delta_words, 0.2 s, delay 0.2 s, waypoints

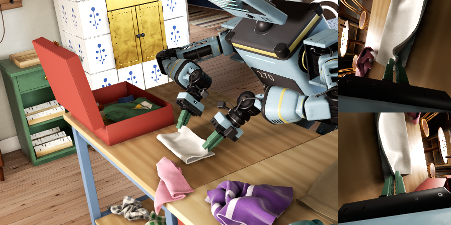R -42 763 1718, -45 65 -61, -59 -73 -34, 6. L 46 762 1523, -75 65 -8, 59 73 34, 8. Base. Camera 791, -4 38 93, 99 11 0

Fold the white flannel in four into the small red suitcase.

R left 4 up 6 near 3 tipaway 0 open 16 L left 5 up 6 near 3 tipaway 0 open 13 B500500500
